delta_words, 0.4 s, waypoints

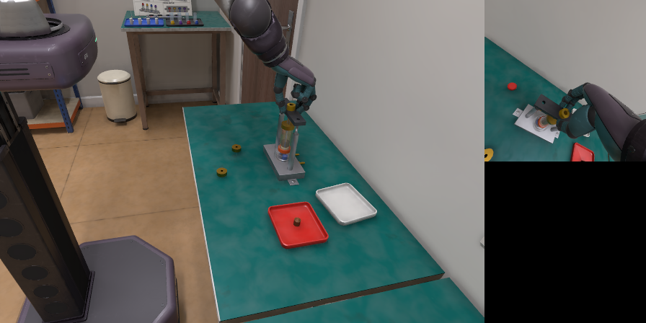R 131 317 658, 2 100 1, 97 -2 22, 23, tips 15 28 124, 24 66 126, 6 66 125, -11 43 56, -22 42 51. Base. Camera 485, 3 59 81, 100 -5 0

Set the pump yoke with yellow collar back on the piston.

R right 1 down 12 close 15t502516495i499491498m499492497r500499500l501500501 B500500500
